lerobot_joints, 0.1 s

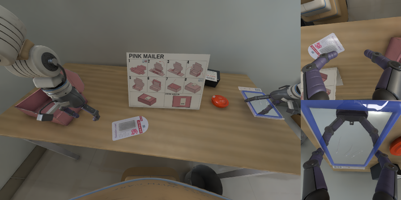R joints 110 72 -118 73 -56 4 11, 468 -607 66, 42 -6 -91, 14 99 0, 119, tips 0 -71 147, 0 65 147. L joints 132 38 -116 129 -71 24 78, 316 253 151, 0 0 -100, 17 99 0, 60, tips 0 38 138, 0 -38 139. Torso joints 438. Base. Head 0 49. Camera 105 -2 503, 65 0 -76, 0 -100 0
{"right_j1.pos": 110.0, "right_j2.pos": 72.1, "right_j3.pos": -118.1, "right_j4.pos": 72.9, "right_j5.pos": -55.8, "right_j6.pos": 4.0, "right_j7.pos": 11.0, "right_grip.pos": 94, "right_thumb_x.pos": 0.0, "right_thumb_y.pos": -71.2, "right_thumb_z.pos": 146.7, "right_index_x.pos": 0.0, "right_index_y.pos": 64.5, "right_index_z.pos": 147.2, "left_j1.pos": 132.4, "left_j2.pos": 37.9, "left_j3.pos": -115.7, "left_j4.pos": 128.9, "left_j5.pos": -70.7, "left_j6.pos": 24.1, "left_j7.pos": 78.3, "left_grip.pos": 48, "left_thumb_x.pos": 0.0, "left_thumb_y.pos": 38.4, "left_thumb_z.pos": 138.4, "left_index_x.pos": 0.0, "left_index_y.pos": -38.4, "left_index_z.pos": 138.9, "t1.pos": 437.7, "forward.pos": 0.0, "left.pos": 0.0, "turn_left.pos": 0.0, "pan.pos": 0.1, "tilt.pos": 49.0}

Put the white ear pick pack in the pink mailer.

{"right_j1.pos": 117.8, "right_j2.pos": 74.0, "right_j3.pos": -115.2, "right_j4.pos": 77.7, "right_j5.pos": -65.9, "right_j6.pos": 2.8, "right_j7.pos": 9.9, "right_grip.pos": 83, "right_thumb_x.pos": 0.0, "right_thumb_y.pos": -53.7, "right_thumb_z.pos": 150.7, "right_index_x.pos": 0.0, "right_index_y.pos": 35.8, "right_index_z.pos": 149.2, "left_j1.pos": 132.4, "left_j2.pos": 37.9, "left_j3.pos": -115.7, "left_j4.pos": 128.9, "left_j5.pos": -70.7, "left_j6.pos": 24.1, "left_j7.pos": 78.3, "left_grip.pos": 48, "left_thumb_x.pos": 0.0, "left_thumb_y.pos": 38.7, "left_thumb_z.pos": 138.2, "left_index_x.pos": 0.0, "left_index_y.pos": -38.2, "left_index_z.pos": 138.8, "t1.pos": 437.7, "forward.pos": 0.0, "left.pos": -0.1, "turn_left.pos": 0.0, "pan.pos": 0.1, "tilt.pos": 49.0}
